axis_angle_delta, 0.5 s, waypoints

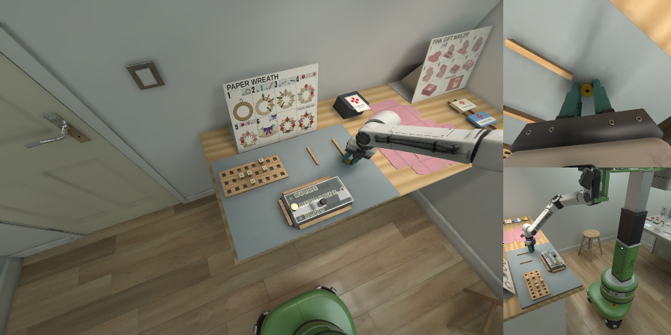R 724 -370 30, 0 -1 -100, -73 -68 1, 25. Base. Head -20 61. Camera 504 172 671, 46 -17 -87, -34 -94 0

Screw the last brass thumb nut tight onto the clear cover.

position: -0.6 1.3 7.0; rotation: 0.04 -0.02 1.00 11.6; gripper: 0.9
base: 0.0 0.0 0.0
head: 0.1 0.0
